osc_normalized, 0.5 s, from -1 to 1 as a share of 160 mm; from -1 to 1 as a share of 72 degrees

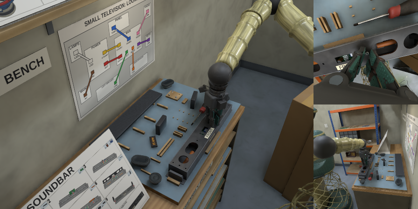R 570 -205 88, 0 0 -100, -81 -59 0, 15. Base. Camera 631 727 897, 15 -77 -62, -98 -18 -1

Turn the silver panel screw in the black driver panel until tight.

[-0.026, -0.063, 0.000, 0.001, 0.000, 0.762, 0.73, 0.000, 0.000, 0.000]
